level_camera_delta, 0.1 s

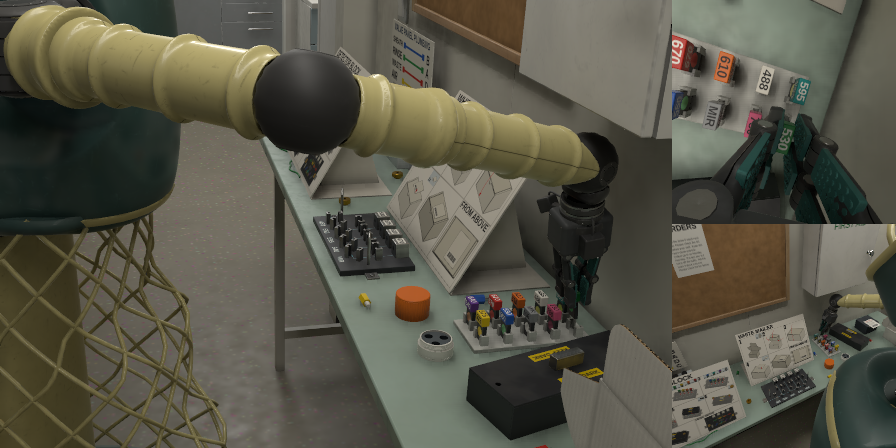R 388 594 1187, 10 97 21, 97 -15 20, 12. Camera 1532, 1 38 92, 100 -2 0

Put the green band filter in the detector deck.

R480488507508499485488
